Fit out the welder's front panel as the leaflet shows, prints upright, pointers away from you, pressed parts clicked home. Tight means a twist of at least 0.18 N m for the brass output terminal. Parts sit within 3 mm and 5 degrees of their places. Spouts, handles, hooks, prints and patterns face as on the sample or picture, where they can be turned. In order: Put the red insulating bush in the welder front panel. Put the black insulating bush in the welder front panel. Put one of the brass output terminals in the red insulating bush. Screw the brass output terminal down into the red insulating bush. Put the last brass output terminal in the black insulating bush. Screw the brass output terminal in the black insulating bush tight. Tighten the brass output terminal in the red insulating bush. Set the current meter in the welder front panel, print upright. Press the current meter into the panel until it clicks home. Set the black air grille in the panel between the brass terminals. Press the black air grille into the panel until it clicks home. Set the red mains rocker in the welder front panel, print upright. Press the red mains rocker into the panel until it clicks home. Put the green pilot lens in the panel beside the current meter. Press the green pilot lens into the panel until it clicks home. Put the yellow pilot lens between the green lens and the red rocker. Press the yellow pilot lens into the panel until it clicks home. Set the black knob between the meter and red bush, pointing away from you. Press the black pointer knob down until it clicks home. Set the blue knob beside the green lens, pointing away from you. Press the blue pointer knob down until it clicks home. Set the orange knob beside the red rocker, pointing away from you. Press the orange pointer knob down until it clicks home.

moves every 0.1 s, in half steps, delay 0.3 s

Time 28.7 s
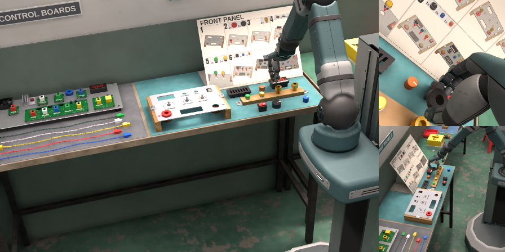C534 R563757716500600501480499598031t515524624i521570625m504571626e584641627

R397490436500476502500
R395490436500476502500
R397492434498476502500
R397492434498476500500
R397494434500476500500
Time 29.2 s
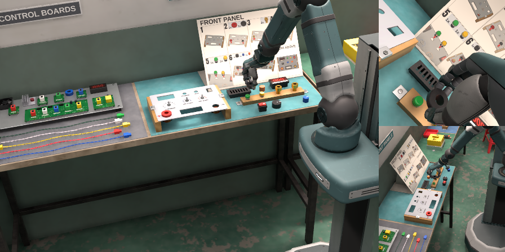C534 R537755700500600501459499591031t515524624i521569625m504570626e576638619

R403500439500476502500
R413510447500480502500
R441522464500486500500
R469528479
R487518490
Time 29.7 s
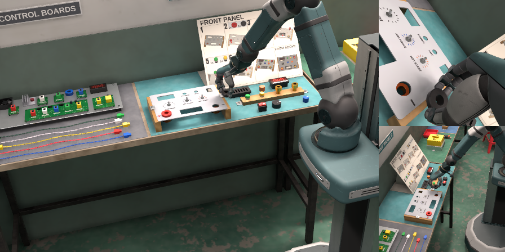C534 R513754684500600500441500580031t515524624i521569625m504570626e568638614

R495506495500500500500
R496500497500500500500
R498500500
hold
R500504498504496499500
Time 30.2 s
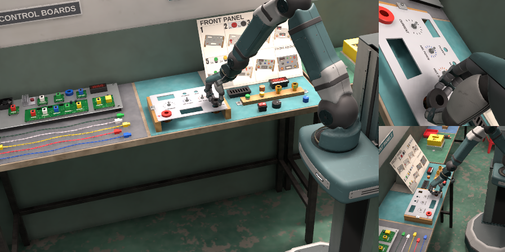C534 R507758680500600500437500577031t515524624i521569625m504570626e565640615

R499506496506492499500
hold
hold
hold
R500502500
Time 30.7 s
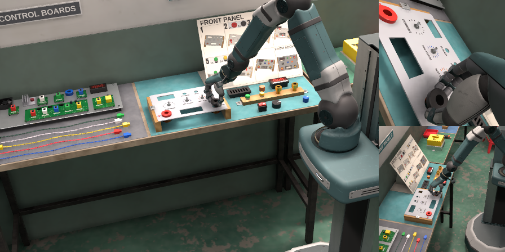C534 R506759679500600503434498575031t515524624i521569625m504570626e564640615

hold
R502504502
R502506500
R500506500t500513497m501493497
R500508500
R500506500
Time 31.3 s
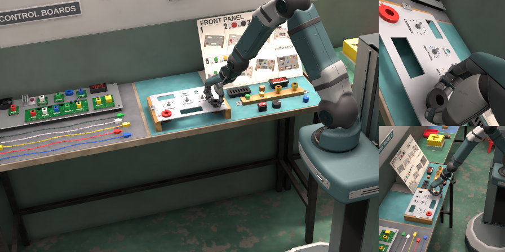C534 R506760680500600503434498575031t515524624i521569625m504570626e564640615

hold
R500500500
hold
hold
Rt500507499i500496499m500497499
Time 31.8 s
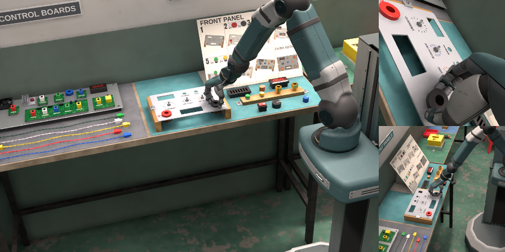C534 R506761679500600503434498575031t515523624i521569625m505570625e564641616

Rt499500500i500499500m500499500
Rt500498500i500502500m500502500
Rt500496500i500504500m500504500
Rt500492500i500509500m500509500
Rt501492500i500508500m500507500
Rt501492500
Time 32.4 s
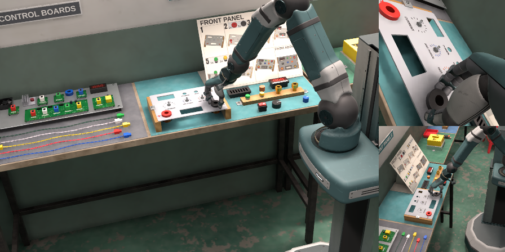C534 R506761680500600503434498575036t514521624i522571625m505572625e564641616

Rt501497500
Rt500501500
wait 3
R500484500498504500500i499500500
R500470500494506501500
R500474500
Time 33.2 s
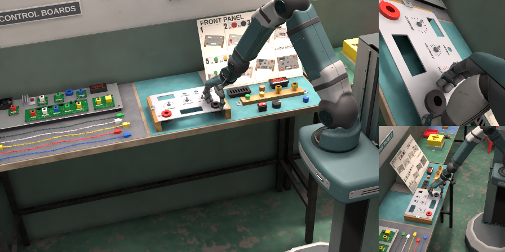C534 R506761680500600503434498575050t515514624i522579625m504579625e563641616

hold
hold
hold
hold
Rt500497501i500504501m500495499
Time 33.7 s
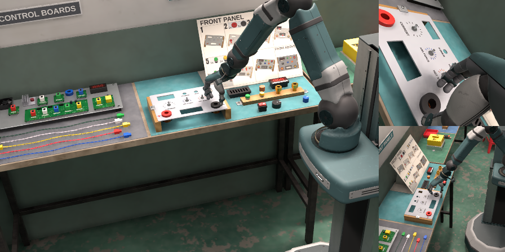C534 R506757679500600500436500577050t515514624i521579625m504579625e565639614

Rt500489501i498513501m500483489
Rt500481500i496521500m501470471
Rt500478498i495521498m502471458
Rm502485465
Rm501495480
Rt500497499m500499491
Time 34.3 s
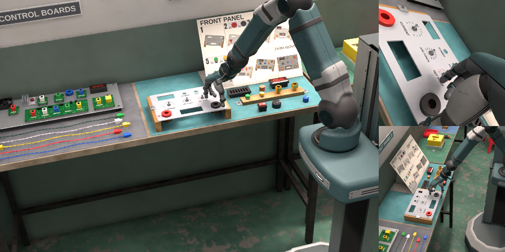C534 R506757679500600500436500577063t515496625i517601625m505549596e565639614

hold
R502500500t500506501i500496501
R513500506500504500500t500517501i500487501
R530498513500508500500t500516501i500488500
R555496523500512500500t500513500i500492499
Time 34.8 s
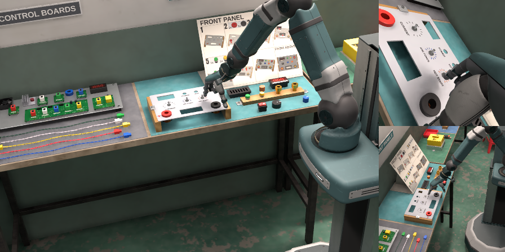C534 R506757679500600500436500577068t515489623i516602625m506544574e565639614

R578494533500518500500t500513500i500491499
R593494540500522500500t500514500i500487500
R600494543500524500500t500513500i500487500
R604494546500524498500t500499500i500499500
R606492546500524498500t500503500i500496500m500500499
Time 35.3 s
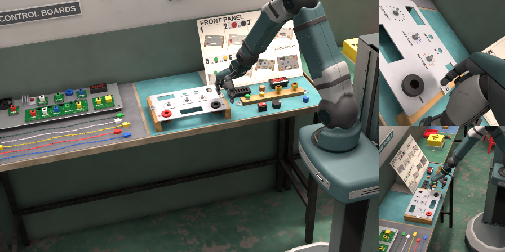C534 R521756686499600500447500585035t515513624i516583625m506544574e571637615

R608492546500524498500t500501500i500495500m500499500
R608494546500526500500t500503500i500495500m500500501
R608494546500526500500i500499500m500500501
R608494546500524498500t500507499i500494499m500500499
R600494543500522498500t500501500i500499500m500500499
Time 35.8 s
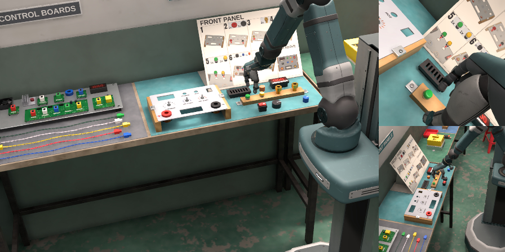C534 R547754698500600500467500594025t515519624i516574625m506543574e581636617

R591494539500520498500t500506499i500494499m500500499
R574496530500516500500t500499500i499501500m500500501
R553496521500512500500
R531498511
hold
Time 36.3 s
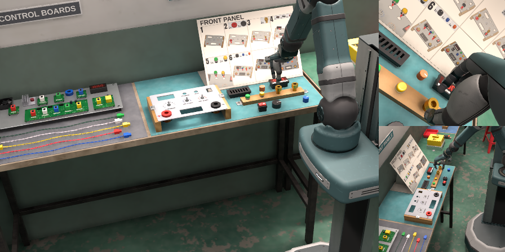C534 R571753708500600500485500599018t515524624i515570625m506543574e588636620

hold
hold
R493518505500498500500
R487536508500496500500
R482548509
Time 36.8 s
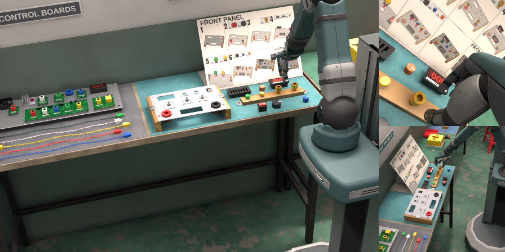C534 R574753709500600500488500599021t515522624i515572625m506543574e589637620

R485548508502498500500
R491542503502498500500
R496530499
R498516500
hold
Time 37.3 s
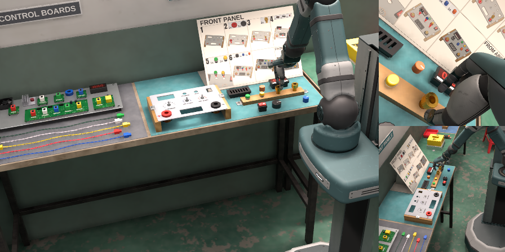C534 R571763711500600500485500599021t515522624i515572625m506543574e587642629

hold
R500500498t500504500i500496500
hold
Rt500504500
Rt500503500i500496500
Rt500503500
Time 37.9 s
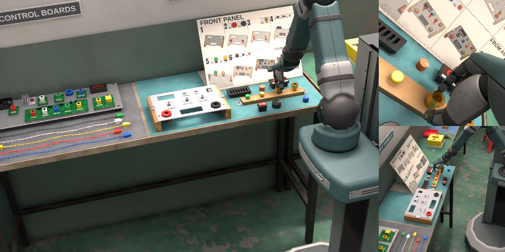C534 R571765711500600500485500599018t515523624i515570625m506543574e587643630

Rt500503500i500501500
Rt500503500
Rt500503500
Rt500503500
Rt500502500i500497500
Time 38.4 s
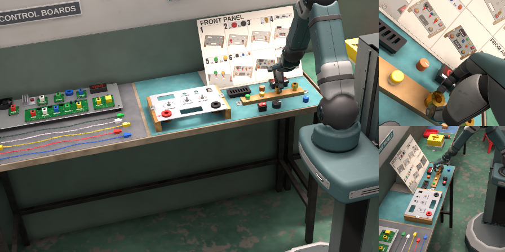C534 R571765711500600500485500599012t515528624i515568625m506543574e587643630

Rt501509498i502489498m500500497
Rt501516495i502482495
Rt502518493i503481494m500500497
Rt502520493i503481494m500500497
Ri503481494m500500497
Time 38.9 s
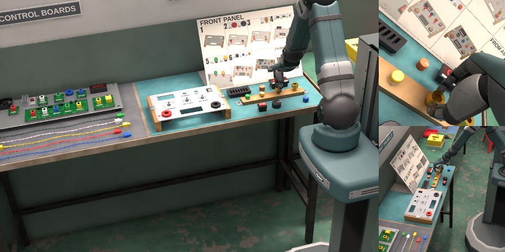C534 R571765711500600500485500599009t515531624i516567625m506543572e587643630

Rt502518494m500500497
Rm500500497
R500498500
R500486500m500500497
R498472500
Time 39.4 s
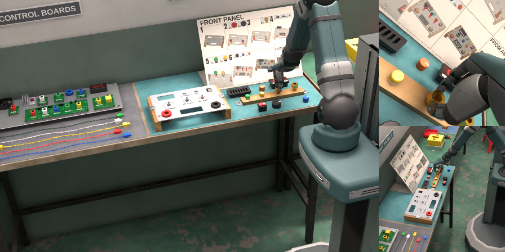C534 R571766711500600500485500599008t515532624i516567625m506543568e587643630

R490460496500498500500m500500497
R477456492500494500500
R448460481500488500500
R422468469500482500500m500501499
R401478463500478500500
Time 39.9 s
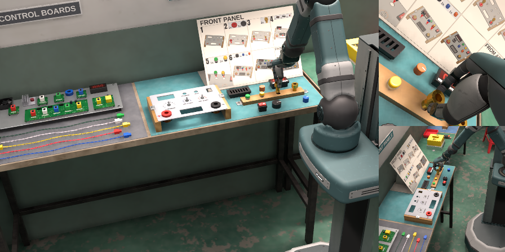C534 R569758710500600500483500599008t515532624i516567625m506543564e587640625

R393484460500476500500
R391490460498476500500
R391490458500476500500
R389488457500476502500
R389488457500476502500
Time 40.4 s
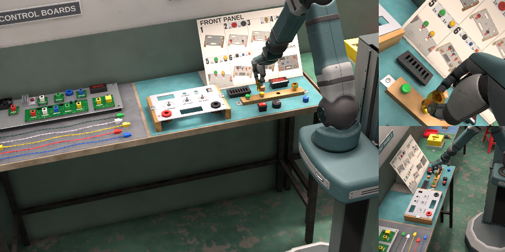C534 R543753700501600500463500593008t515532624i516567625m506544563e580637618

R387488459500476502500t504519494m500501500
R389488459500476502500
R389488457500478502500
R390490455500478500500
R389490457500478500500
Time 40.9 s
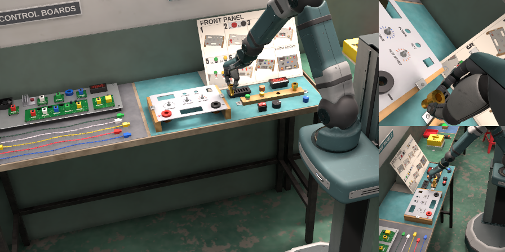C534 R515750690500600500444500583009t517532624i516567625m506545563e571637614

R389490457500478500500
R390488455500480502500
R392488456500480502500
R391488458500480500500
R393492458500482500500
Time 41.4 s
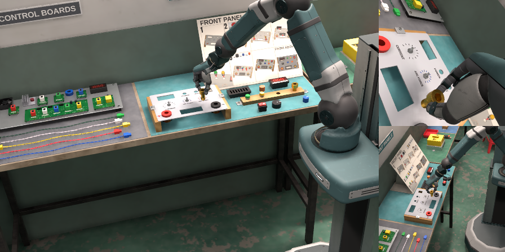C534 R490747680500600500430500571009t517532624i516567625m506545563e561640613

R399500459500484502500
R413508463500486502500
R441520474500490502500
R470526487t501519493
R489518494
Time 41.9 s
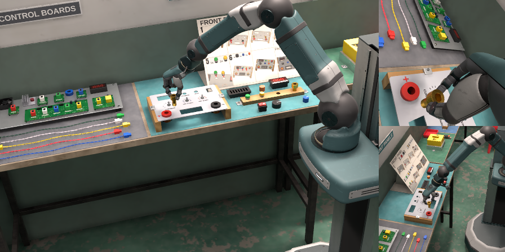C534 R465747670500600500420500560009t517532624i516567625m506545563e550646612

hold
hold
hold
R502502502
R504504503500502502500
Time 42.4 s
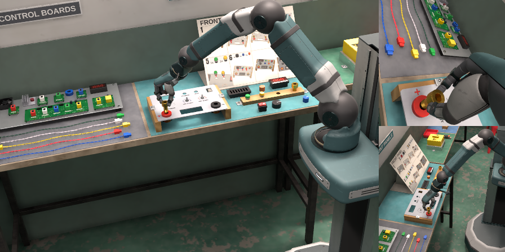C534 R461750668500600500419500558009t516532624i516567625m506545563e546649612

hold
R502500500
hold
R500500500
hold
R500500500
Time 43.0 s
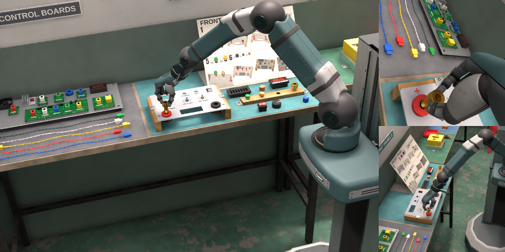C534 R461751669499600500419499559008t516532624i516567625m506545563e547649613

R500502498
R500504498
R500506500
R500508500
R500508500
R500508500
R500510500
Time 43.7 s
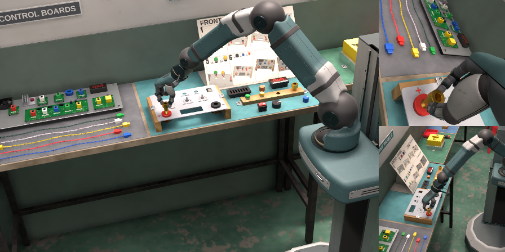C534 R461753668499600500419499559008t516532624i516567625m506545563e546650613

R500510500
R500510500
R500510500
R500510500
R500510500
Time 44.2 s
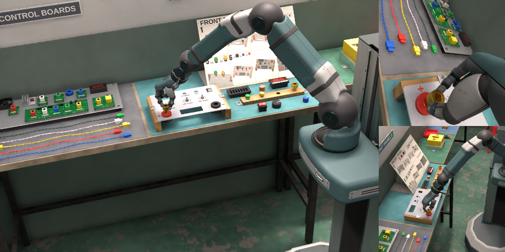C534 R461755668499600500419499559008t516532624i516567625m506545563e545651614

R500508500
hold
hold
Rt501512497i501488497m500500501
Rt500500499i500500499m500500502
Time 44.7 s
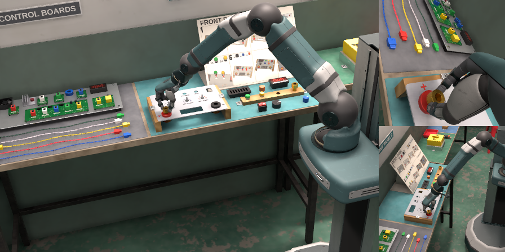C534 R461757668499600500419499559009t516532624i516567625m506545563e544652614

Rt500495500i500505500
Rt496496500i504504500m500500502
Rt490500500i509500500m500500502
Rt486505500i513496500m500500502
Rt487507500i512493500m500500502
Rt495508500i506492500
Rt503511499i498489498m500500502
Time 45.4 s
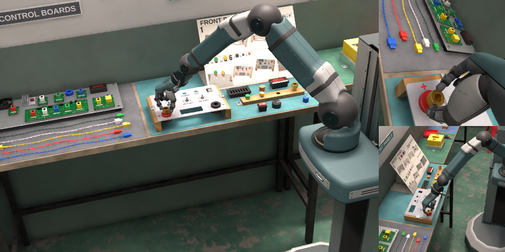C534 R461757668499600500419499559014t509529624i523570625m506545566e544652614

Rt510514498i493487497
Rt512509499
Rt512508499
Rt512509498i494490496
Rt512510497
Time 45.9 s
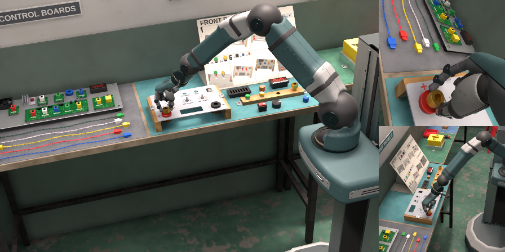C534 R461757668499600500419499559000t502538624i529561625m506545568e544652614

Rt512510496i493489495
Rt512512495i493489495
Rt512513495i493488495m500500501
Rt511514495i495487496
R502500500t510515495i497486496
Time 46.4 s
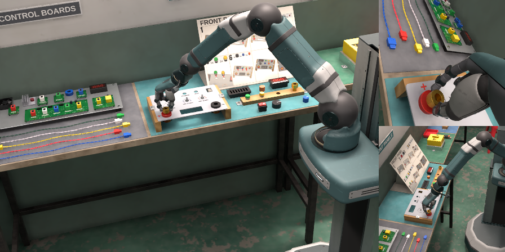C534 R461757668499600500419499559007t509533624i523565625m506545569e544652614

Rt504500499i497500500
Rt502498500i498502500
Rt501496500i499504500
Rt499497500i502503500
R500500500t493499500i508501500
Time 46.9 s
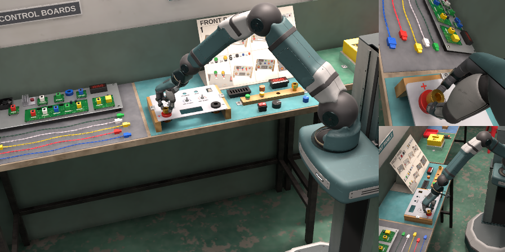C534 R461757668499600500419499559010t517531624i515568625m506545569e544652614

Rt486503500i513497500
Rt485507500i514494500
Rt490508499i509493499
Rt499510499i501491499
Rt508513498i495487497
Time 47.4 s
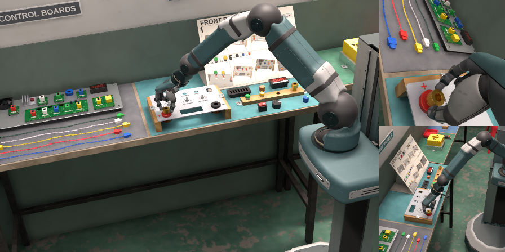C534 R461758668499600500419499559013t507529625i525569625m506545570e544652614

Rt511513498i493486496
Rt512508499i494490497
hold
Rt512508497i494490496
Rt512510497i493490496
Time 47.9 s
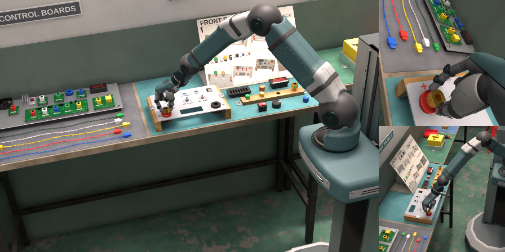C534 R461758668499600500419499559000t503538624i529561625m506545570e544652614

Rt513511496i493489496
Rt512512495i493488495
Rt512514495i495487495
Ri496486496
Rt509515495
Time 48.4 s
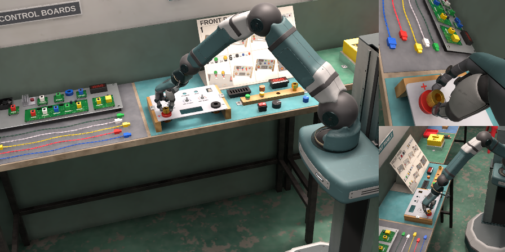C534 R461757668499600500419499559007t509534625i523565626m506545570e544652614

Rt503499500i497501500
Rt502496499i498504499
Rt500496499i499504499
Rt496498500i505502500
Rt488501500i511499500
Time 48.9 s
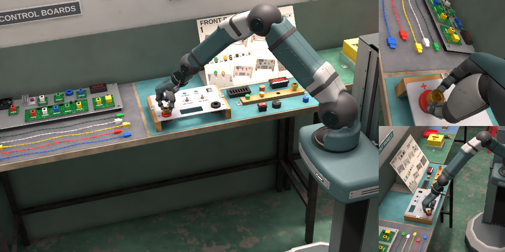C534 R461758668499600500419499559011t517531625i515568626m506545570e544652614

Rt485505500i515495500
Rt486507500i512493500
Rt496509500i505492500
Rt505512499i497489498
Rt511514497i493486496
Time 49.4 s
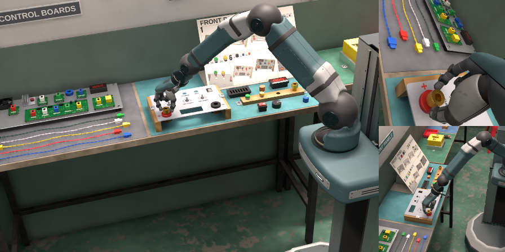C534 R461758668499600500419499559009t502532624i530567625m506545570e544652614

Rt512509499i493489497
R500500500t512508499i494490497
Rt512508498i494490496
Rt512510497i494490496
Rt512511496i493489496
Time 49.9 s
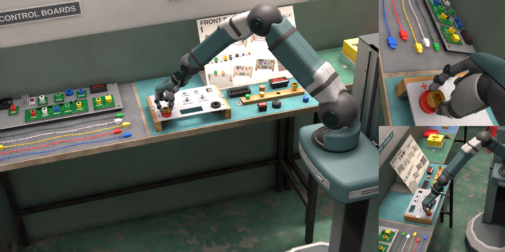C534 R461757668499600500419499559002t504537625i528562625m506545570e544652614

Rt512512495i493488495
Rt512513495i494487495
Ri496486495
Rt509515495i497486496
Rt504500499i497500500
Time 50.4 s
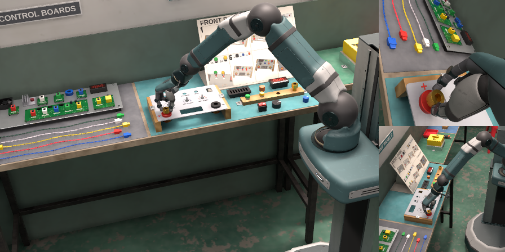C534 R461758668499600500419499559008t511533625i521566625m506545570e544652614

Rt502497499i498503500
Rt501496499i499504499
Rt498497500i503503500
Rt491500500i509501500
Rt485504500i514496500
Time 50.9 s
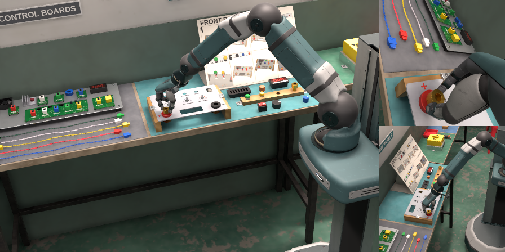C534 R461758668499600500419499559012t517530624i515569625m506545570e544652614

R500500500t485507500i514493500
Rt492508500i508492500
Rt501511499i499490498
Rt509514498i494487497
Rt511513498i493487496
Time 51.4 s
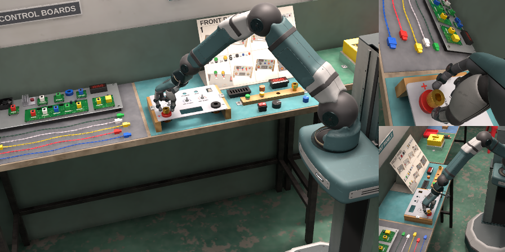C534 R461758668499600500419499559006t501534624i532565625m506545570e544652614

Rt512508499i494490497
hold
Rt512509497i493490496
Rt512510497i493490496
Rt513511495i493489495
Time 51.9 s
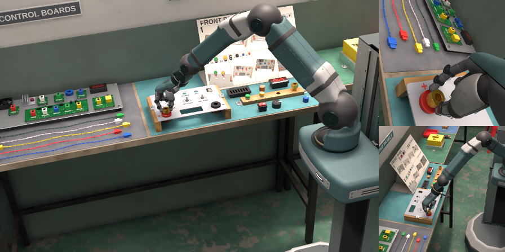C534 R461758668499600500419499559001t504537624i528562625m506545570e544652614

Rt513512495i494488495
Rt512514495i495487496
Ri496486496
Rt508516495
Rt502499499i497501499
